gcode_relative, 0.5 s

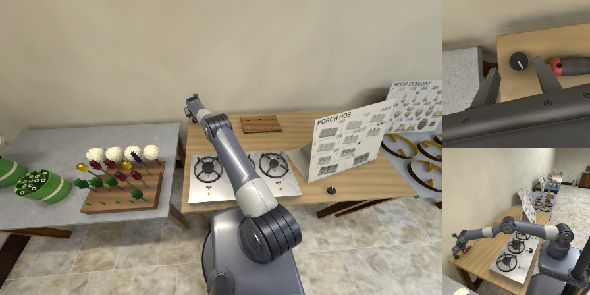R 817 268 79, 53 12 -84, 17 -99 -4, 51. Base. Camera 16 148 778, 59 -5 -81, -9 -100 0

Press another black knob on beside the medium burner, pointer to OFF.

G91 G1 X3.9 Y1.6 Z-16.9 A-1.5 B-2.1 C2.9 S51.2
